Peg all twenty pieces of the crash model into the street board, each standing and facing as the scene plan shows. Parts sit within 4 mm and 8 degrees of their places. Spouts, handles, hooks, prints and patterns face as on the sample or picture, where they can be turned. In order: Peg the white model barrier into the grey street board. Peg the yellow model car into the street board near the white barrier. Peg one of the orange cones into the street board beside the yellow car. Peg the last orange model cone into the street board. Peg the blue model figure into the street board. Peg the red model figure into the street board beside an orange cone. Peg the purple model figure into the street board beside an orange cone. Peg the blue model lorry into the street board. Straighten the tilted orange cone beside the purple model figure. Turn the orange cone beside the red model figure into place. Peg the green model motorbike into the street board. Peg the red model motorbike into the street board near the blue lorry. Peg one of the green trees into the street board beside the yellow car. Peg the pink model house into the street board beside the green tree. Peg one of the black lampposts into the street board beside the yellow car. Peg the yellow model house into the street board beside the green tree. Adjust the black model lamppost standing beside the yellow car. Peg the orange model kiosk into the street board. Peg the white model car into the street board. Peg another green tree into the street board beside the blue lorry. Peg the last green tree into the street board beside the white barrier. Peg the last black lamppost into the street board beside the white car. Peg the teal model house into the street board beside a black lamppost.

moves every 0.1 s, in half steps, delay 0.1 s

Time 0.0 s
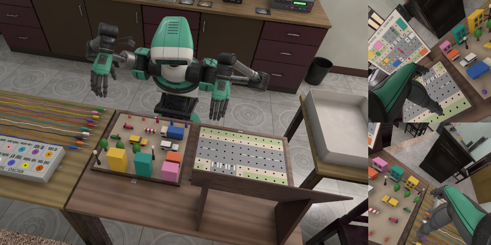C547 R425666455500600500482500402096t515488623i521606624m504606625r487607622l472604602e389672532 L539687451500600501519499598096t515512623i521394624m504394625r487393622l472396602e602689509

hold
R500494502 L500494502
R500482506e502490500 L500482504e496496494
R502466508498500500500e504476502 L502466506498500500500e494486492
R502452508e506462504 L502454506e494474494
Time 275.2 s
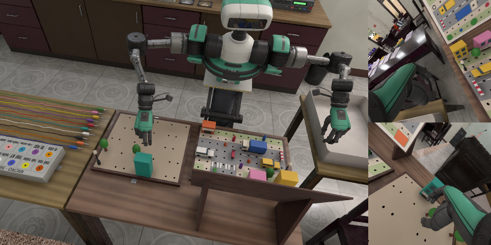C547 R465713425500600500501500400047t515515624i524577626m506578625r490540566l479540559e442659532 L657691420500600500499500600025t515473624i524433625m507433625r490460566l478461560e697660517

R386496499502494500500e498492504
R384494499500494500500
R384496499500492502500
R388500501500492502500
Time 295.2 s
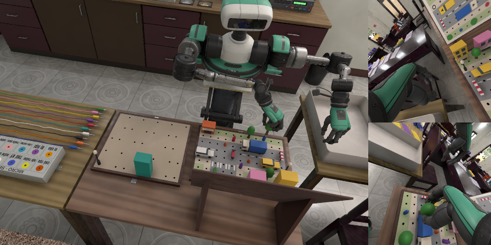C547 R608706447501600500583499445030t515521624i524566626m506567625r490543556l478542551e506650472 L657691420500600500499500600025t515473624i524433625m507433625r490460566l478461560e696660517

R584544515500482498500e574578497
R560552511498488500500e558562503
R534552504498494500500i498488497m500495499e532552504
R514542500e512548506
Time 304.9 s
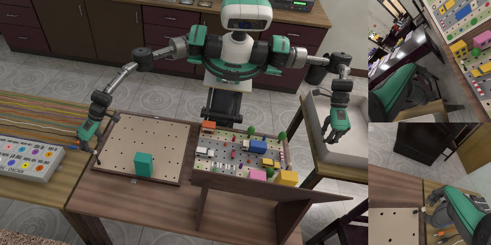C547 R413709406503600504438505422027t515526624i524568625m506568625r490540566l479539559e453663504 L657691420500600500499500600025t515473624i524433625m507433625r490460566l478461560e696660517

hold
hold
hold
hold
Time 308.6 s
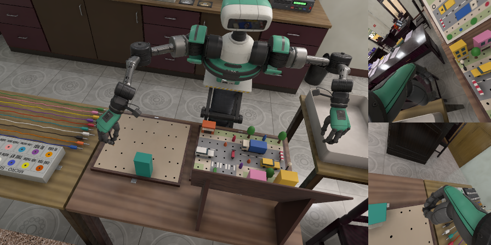C547 R436697407501600502426502433005t516535624i524555625m506557626r490542556l478542551e451658508 L657691420500600500499500600025t515473624i524433625m507433625r490460566l478461560e696660517

R612520507500520500500
R612526509500520500500
R610526509500520500500e520502470
R608526509500518500500e526500462
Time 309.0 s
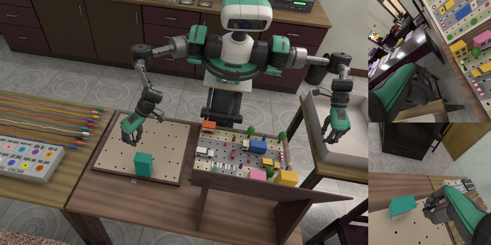C547 R455700409501600501418501442005t516536624i524555625m506556626r490543556l478542551e452659506 L657690420500600500499500600025t515473624i524433625m507433625r490460566l478461560e696660517

R608526509500518500500e530502458
R608530511502520500500
R610526509500520500500
R610524507500520502500
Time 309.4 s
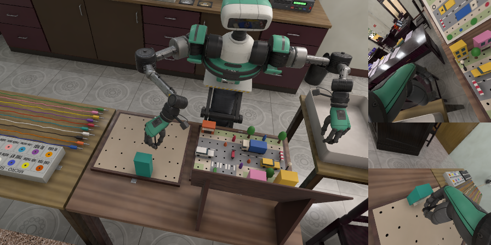C547 R480706411500600500410500456005t516536624i524555625m506556626r490543556l478542551e458660498 L657691420500600500499500600025t515473624i524433625m507433625r490460566l478461560e696660517

R608524509500520502500
R608526509500518500500e561510449
R608526509500518500500e567498449
R608528509500518502500e577484449
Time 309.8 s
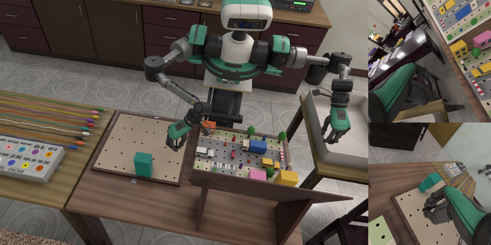C547 R502711413499600500405499468005t516536624i524555625m506556626r490543556l478542551e469663487 L657690420500600500499500600025t515473624i524433625m507433625r490460566l478461560e696660517

R608530509500520502500e583474453
R606532509500520500500e589470457
R602538511500518500500e592474463
R586540507500516500500e586486471
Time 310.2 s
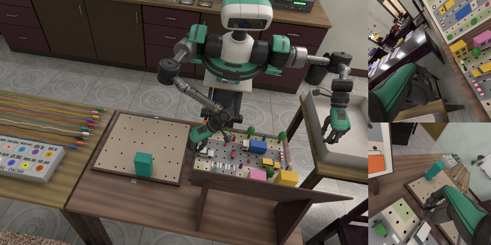C547 R524718415497600500402497482005t516536624i524555625m506556626r490543556l478542551e486658477 L657691420500600500499500600025t515473624i524433625m507433625r490460566l478461560e696660517

R566542505500512500500
R542542504500508500500
R522538504t500515495m500489494
R506526502t499510497i499496499m500491496
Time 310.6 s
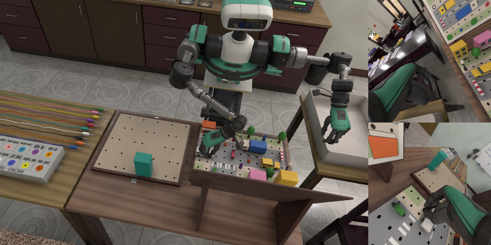C547 R536726416496600500401496490005t516536624i524555625m506556626r490543556l478542551e500659472 L657691420500600500499500600025t515473624i524433625m507433625r490460566l478461560e696660517

R502516500
R500506500
hold
hold
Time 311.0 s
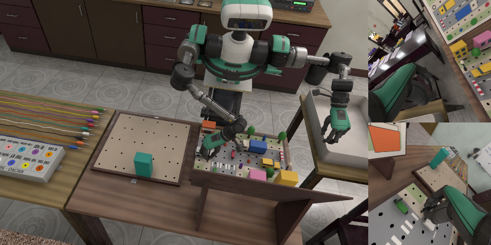C547 R537729416497600500401497489006t515535625i524555626m507556626r490543556l478542551e501661472 L657691420500600500499500600025t515473624i524433625m507433625r490460566l478461560e697660517

hold
Rt499512496i499496498m499491495
hold
Rt499513496
hold
Rm500490495
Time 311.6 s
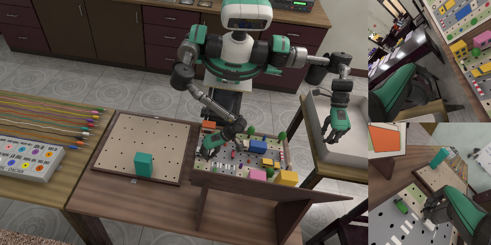C547 R537729416497600500401497489006t515535624i524555625m506556625r490543556l478542551e501661472 L657691420500600500499500600025t515473624i524433625m507433625r490460566l478461560e697660517

R500502500t500514495i499495498
R500504500502500498500
R500506500
R500506500
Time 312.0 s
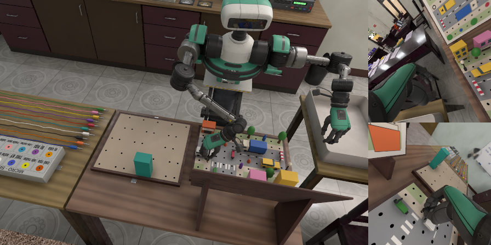C547 R537730416497600500401497489006t515535624i524555625m507556625r490543556l478542551e501662472 L657691420500600500499500600025t515473624i524433625m507433625r490460566l478461560e697660517

R500510500t499515495
R500512500m499489494
R500510502t500516495
hold
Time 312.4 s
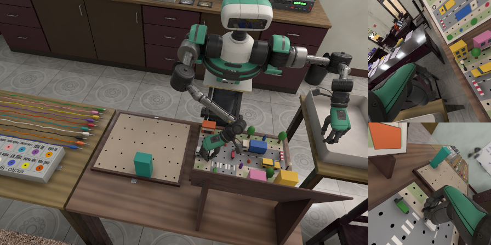C547 R537731416497600500401497489005t515535624i524554625m507556625r490543556l478542551e502663472 L657690420500600500499500600025t515473624i524433625m507433625r490460566l478461560e697660517

hold
hold
hold
R500498500
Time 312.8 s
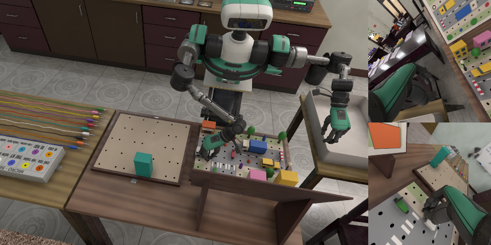C547 R537731416497600500401497489005t515535624i524554625m507556625r490543556l478542551e501663472 L657691420500600500499500600025t515473624i524433625m507433625r490460566l478461560e697660517

R500490500
R500490498
hold
hold
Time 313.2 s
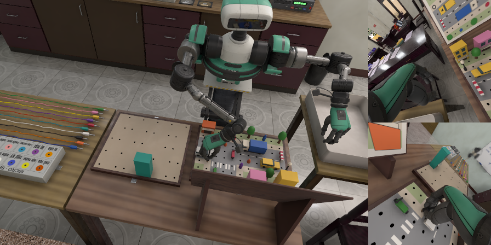C547 R537730416498600500401498489006t515535624i524554625m507556625r490543556l478542551e501662472 L657691419500600500499500600025t515473624i524433625m507433625r490460566l478461560e696660517

R500498502
hold
hold
hold
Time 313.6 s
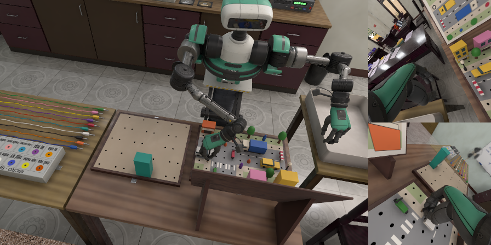C547 R537730416498600500401498489006t515535624i524554625m507556625r490543556l478542551e501662472 L657691420500600500499500600025t515473624i524433625m507433625r490460566l478461560e697660517

R498500500502500498500
R498500502506500496500
R498502502t501516495i499496499m498488494
R500502500502500498500
R500504500
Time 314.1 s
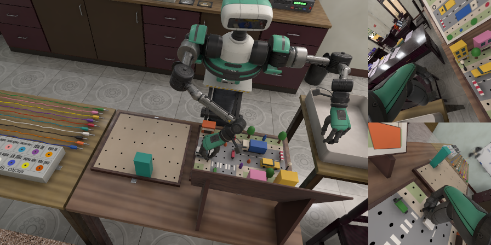C547 R537730416499600503401500489006t515535624i524555625m507556625r490543556l478542551e501662472 L657691420500600500499500600025t515473624i524433625m507433625r490460566l478461560e697660517

R500506500
R498510500
R500512500
hold
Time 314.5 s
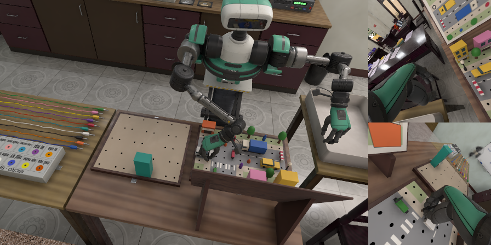C547 R537731416500600503401500489005t516535624i525555625m506556625r490543556l478542551e501663472 L657691420500600500499500600025t515473624i524433625m507433625r490460566l478461560e697660517

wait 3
Rt499515495
hold
hold
R498506500t500523491i497491496m499485491
R498512500502500500500t501530487i496487495m499481489e504498500
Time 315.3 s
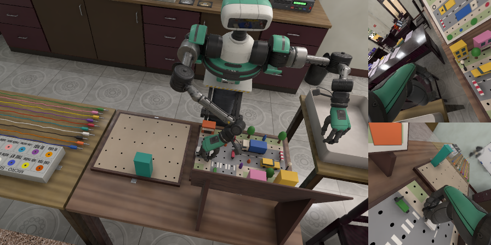C547 R537732416500600503401500489005t516535624i524555625m506556625r490543556l478542551e501663472 L657691420500600500499500600025t515473624i524433625m507433625r490460566l478461560e697660517

R498514500t501530486i497487494
R498512500t501530486m500482489
Ri497487494
hold
